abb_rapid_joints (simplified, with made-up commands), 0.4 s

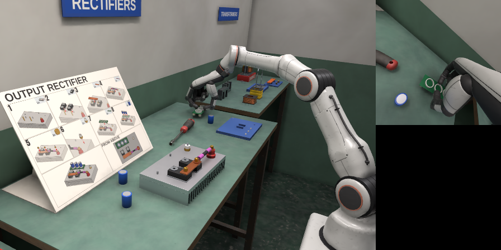R joints 32 36 56 6 71 -66, 744 -303 24, 0 -1 -100, 99 13 0, 11, tips 25 44 155, 25 89 156, 9 62 96, -14 59 85, -30 57 77. Torso joints 256. Base. Camera 155 950 476, 43 -83 -36, -88 -48 6
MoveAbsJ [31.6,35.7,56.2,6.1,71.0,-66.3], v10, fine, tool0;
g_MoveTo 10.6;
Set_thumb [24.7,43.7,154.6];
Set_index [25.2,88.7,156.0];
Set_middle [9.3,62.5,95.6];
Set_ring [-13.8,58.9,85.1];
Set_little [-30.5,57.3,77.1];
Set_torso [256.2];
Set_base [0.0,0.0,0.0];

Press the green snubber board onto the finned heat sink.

MoveAbsJ [28.2,28.8,61.0,3.5,71.4,-61.4], v200, fine, tool0;
g_MoveTo 0.0;
Set_thumb [25.4,53.7,150.6];
Set_index [26.0,79.7,152.0];
Set_middle [9.3,62.5,93.0];
Set_ring [-14.8,60.3,82.4];
Set_little [-30.5,58.4,75.4];
Set_base [-0.1,-0.2,0.0];
